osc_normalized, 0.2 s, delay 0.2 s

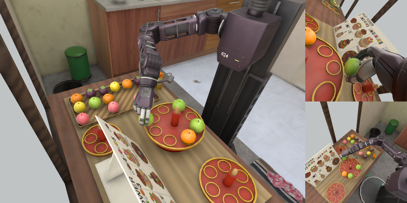R 590 -25 147, 14 10 -99, 77 61 17, 49, tips 13 6 105, 20 68 105, 5 68 105, -9 35 48, -18 35 44. Base. Camera 903 325 659, -51 -53 -67, -75 66 6

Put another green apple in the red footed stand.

[-0.082, 0.224, -0.020, -0.001, 0.001, 0.021, 0.14, 0.000, 0.000, 0.000, 0.000, 0.000, 0.000, 0.000, 0.000, 0.000, 0.000, 0.000, 0.000, 0.000, 0.000, 0.000, 0.000, 0.000, 0.000]
